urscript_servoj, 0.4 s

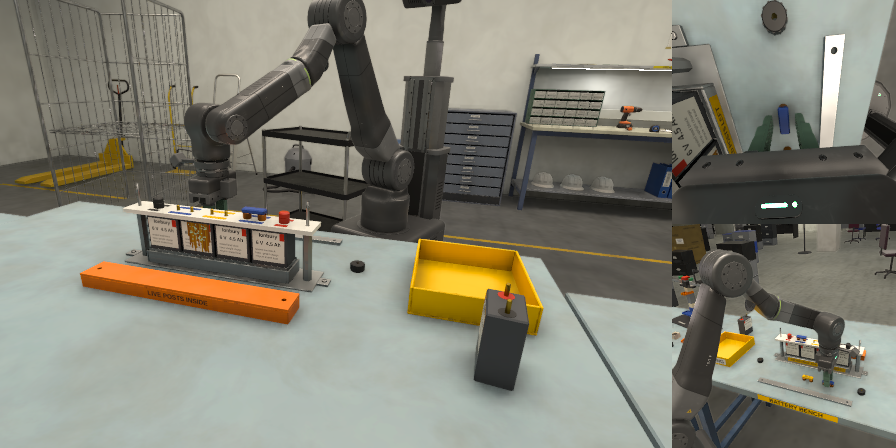R joints 5 40 79 0 61 -118, 584 -109 26, 0 0 -100, -92 -40 0, 32. Torso joints 375. Base. Camera 1039 566 321, -75 -58 -33, -62 78 3
servoj([0.0833, 0.6975, 1.3742, 0.0001, 1.0689, -2.0670])
rq_move(182)
set_torso([0.375])
set_base([0.000, 0.000, 0.0000])

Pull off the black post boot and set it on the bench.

servoj([0.0801, 0.6170, 1.2497, 0.0001, 1.2744, -2.0638])
